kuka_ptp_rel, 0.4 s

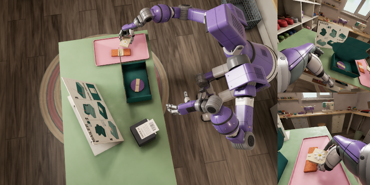R joints 77 45 -23 88 50 -64 54, 677 -286 864, 25 52 -82, 90 -44 0, 34, tips 15 13 124, 15 80 125, 6 44 64, -10 41 57. L joints 71 74 2 131 85 -83 93, 461 235 1058, 22 -70 -68, -88 -45 17, 96, tips 15 12 123, 21 -106 124, 4 -106 125, -13 -107 122. Torso joints 299. Base. Camera 706 690 2435, -4 -36 -93, -99 15 -2

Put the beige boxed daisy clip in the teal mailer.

R: PTP_REL {A1 5.59, A2 -2.84, A3 -3.77, A4 6.85, A5 3.69, A6 -6.36, A7 0.12}
R: GRIP(19.4)
R: SET_index({index_x 0.1, index_y 1.2, index_z 0.1})
R: SET_middle({middle_x 0.0, middle_y 1.0, middle_z -0.1})
L: PTP_REL {A1 0.50, A2 0.03, A3 -0.24, A4 -0.05, A5 0.13, A6 -0.13, A7 0.06}
SET_torso({t1 -1.1})
